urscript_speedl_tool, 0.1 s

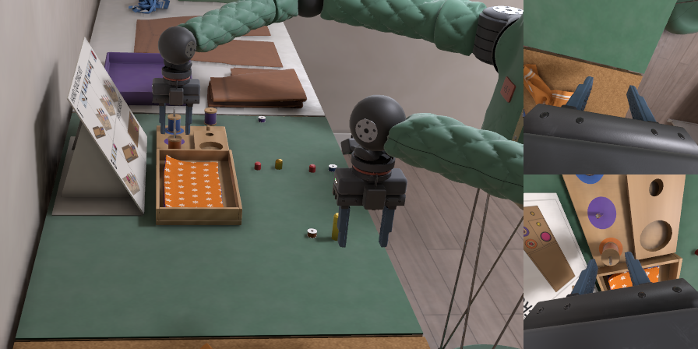R -161 813 1951, 0 100 0, 99 0 10, 48. L 211 709 1270, 0 100 0, 99 0 11, 59. Camera 891, 3 43 90, 100 -6 0

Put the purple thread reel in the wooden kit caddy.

speedl(in_tool([0.074, 0.036, -0.099, 0.00, 0.00, 0.00]), a=5) # right
rq_move(143) # right
speedl(in_tool([0.000, 0.000, 0.000, 0.00, 0.00, 0.00]), a=5) # left
rq_move(118) # left
